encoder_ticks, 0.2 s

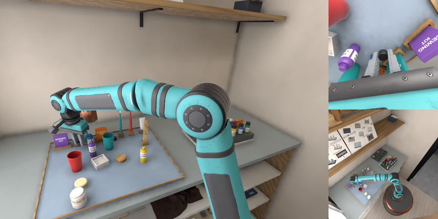R joints -39 16 88 -8 74 81, 674 453 59, 11 -9 -99, 64 77 0, 22. Camera -88 405 557, 81 -41 -42, -43 -90 5
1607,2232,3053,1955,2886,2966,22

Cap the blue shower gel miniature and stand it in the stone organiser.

1605,2218,3022,1962,2916,2832,0
